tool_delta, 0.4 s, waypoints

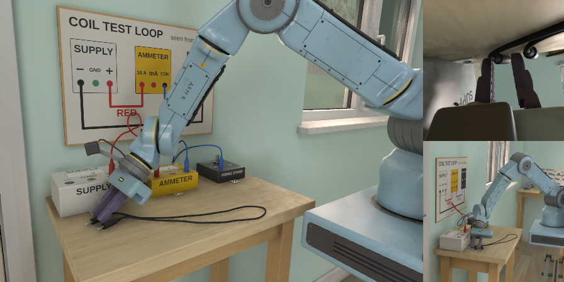R -208 248 523, -54 71 -45, 64 0 -77, 20. Camera 264, 1 19 98, 100 -4 0

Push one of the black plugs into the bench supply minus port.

R500500501500500500480
